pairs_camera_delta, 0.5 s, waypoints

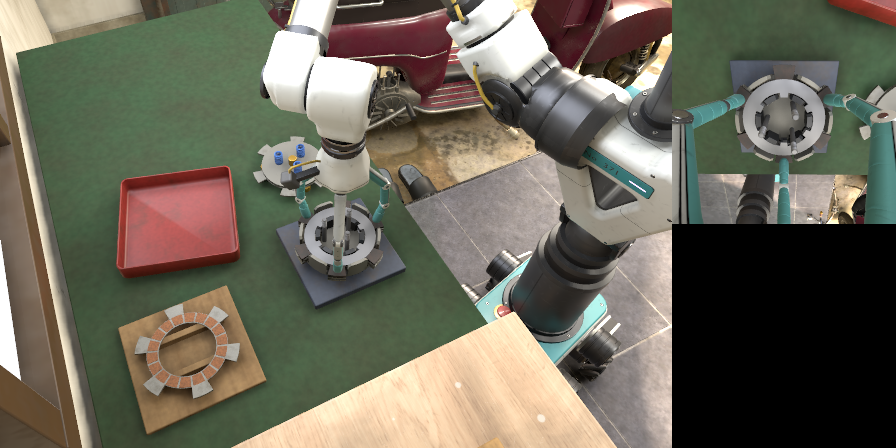R 7 13 885, -1 59 81, 7 -80 59, 123, tips 0 -68 200, 59 34 200, -59 34 200. Camera 787, 2 -59 -81

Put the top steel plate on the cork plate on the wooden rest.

position x=-1 y=+2 z=+3 grip=-15 thumb thumb_x=+0 thumb_y=+9 thumb_z=+0 index index_x=-9 index_y=-5 index_z=+0 middle middle_x=+8 middle_y=-5 middle_z=+0
